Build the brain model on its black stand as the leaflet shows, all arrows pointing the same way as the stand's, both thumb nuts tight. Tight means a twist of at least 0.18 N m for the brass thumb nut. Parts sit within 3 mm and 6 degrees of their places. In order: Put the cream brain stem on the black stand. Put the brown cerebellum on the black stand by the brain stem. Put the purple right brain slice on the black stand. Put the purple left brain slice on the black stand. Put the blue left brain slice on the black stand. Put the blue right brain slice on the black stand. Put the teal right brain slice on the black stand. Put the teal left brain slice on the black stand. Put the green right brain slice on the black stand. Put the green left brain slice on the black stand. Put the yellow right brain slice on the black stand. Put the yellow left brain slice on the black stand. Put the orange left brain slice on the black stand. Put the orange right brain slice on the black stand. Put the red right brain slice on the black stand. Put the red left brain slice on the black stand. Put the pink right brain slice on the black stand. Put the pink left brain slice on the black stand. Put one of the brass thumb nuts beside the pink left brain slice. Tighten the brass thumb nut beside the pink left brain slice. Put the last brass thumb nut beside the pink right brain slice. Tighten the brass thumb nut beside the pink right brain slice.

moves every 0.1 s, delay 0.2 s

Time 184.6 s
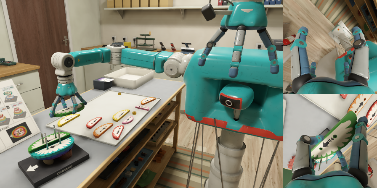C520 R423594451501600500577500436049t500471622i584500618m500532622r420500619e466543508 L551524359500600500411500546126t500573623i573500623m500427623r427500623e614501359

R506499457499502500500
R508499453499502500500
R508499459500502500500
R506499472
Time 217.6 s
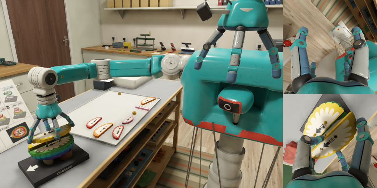C520 R419600413500600500572500431046t500472622i581500619m500532622r422500620e454554477 L546524351500600500411500546126t500573623i573500623m500427623r427500623e609501350

R499502501
R499503501
R499503501
hold
hold
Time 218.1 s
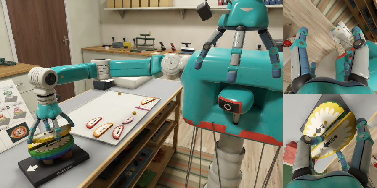C520 R419600413500600500572500431046t500472622i581500619m500532622r422500620e454555477 L546524351500600500411500546126t500573623i573500623m500427623r427500623e609501350

hold
hold
R499500501
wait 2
R499506501
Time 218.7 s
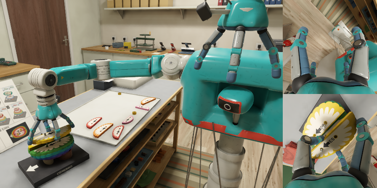C520 R419601413500600500572500431046t500472622i581500619m500532622r422500620e454555477 L546524350500600500411500546126t500573623i573500623m500427623r427500623e609501350

R499513501
R499514502
R499511502t500526487i497500502m500461478r502500501
R499507501t500509497i499500501m500485496r501500500
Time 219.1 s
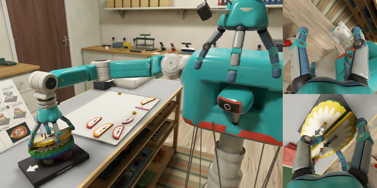C520 R419604413500600500572500431046t500472622i581500619m500532622r422500620e455556477 L546524351500600500411500546126t500573623i573500623m500427623r427500623e609501350

Rt500499500i499500500m500501500r501500500
Rt500498500i499500500m500502500r500500501
Rt500497500i499500500m500503500r500500501
Rt500497500m500503500r501500500
